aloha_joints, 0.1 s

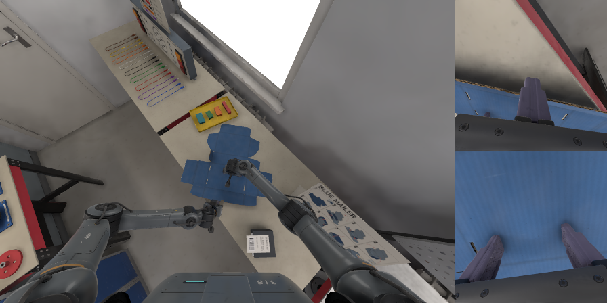R joints 24 2 -49 51 -31 -59 83, 437 -31 16, 8 -1 -100, 16 99 0, 86. L joints 30 32 -105 97 -2 -55 94, 253 60 42, 32 -16 -93, 21 97 -10, 0. Torso joints 709. Base. Head 0 69. Camera 216 0 967, 36 0 -93, 0 -100 0
[0.519, 0.554, -1.832, 1.693, -0.027, -0.952, 1.649, 0.00, 0.414, 0.039, -0.853, 0.893, -0.549, -1.035, 1.456, 0.92, 0.709, 0.000, 0.000, 0.000, 0.000, 1.200]

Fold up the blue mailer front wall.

[0.510, 0.557, -1.809, 1.688, -0.058, -0.946, 1.659, 0.00, 0.410, 0.034, -0.879, 0.855, -0.521, -1.000, 1.444, 0.92, 0.708, 0.000, 0.000, 0.000, -0.001, 1.200]
